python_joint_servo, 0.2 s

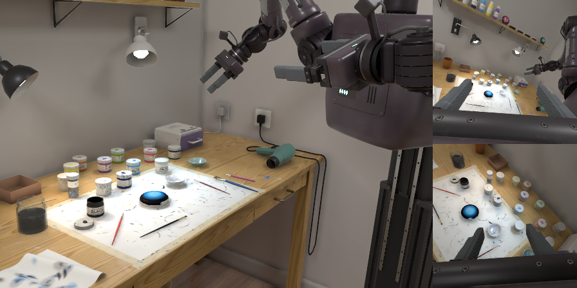R joints 156 24 80 126 72 5 -71, 231 -596 355, 66 -24 -71, -7 -96 26, 70. L joints 10 45 27 141 -65 32 -79, 353 99 510, 20 -98 -8, -92 -21 33, 110. Torso joints 754. Camera 812 731 576, -41 -87 -28, -91 41 5
right.servo_j([2.717, 0.413, 1.389, 2.193, 1.255, 0.084, -1.247])
right.gripper.move(0.070)
left.servo_j([0.166, 0.785, 0.464, 2.463, -1.135, 0.553, -1.377])
left.gripper.move(0.110)
torso.move(0.754)

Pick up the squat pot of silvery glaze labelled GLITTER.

right.servo_j([2.596, 0.447, 1.544, 2.225, 1.212, -0.182, -1.669])
right.gripper.move(0.066)
left.servo_j([0.171, 0.787, 0.464, 2.462, -1.135, 0.555, -1.371])
torso.move(0.753)
